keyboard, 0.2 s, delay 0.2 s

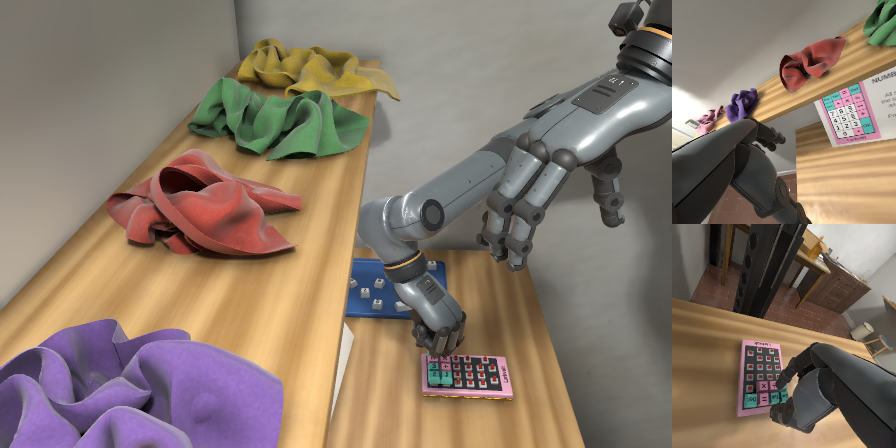R 133 642 796, -9 99 14, 75 16 -64, 10, tips 16 28 124, 25 65 125, 6 44 75, -13 40 66. L 181 262 482, 0 100 0, 95 0 32, 96, tips 17 13 122, 29 -106 123, 6 -107 125, -18 -107 121. Camera 715, -1 47 88, 100 3 0

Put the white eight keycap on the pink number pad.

R> a26 r5 w10 i2 e19 j4 x1
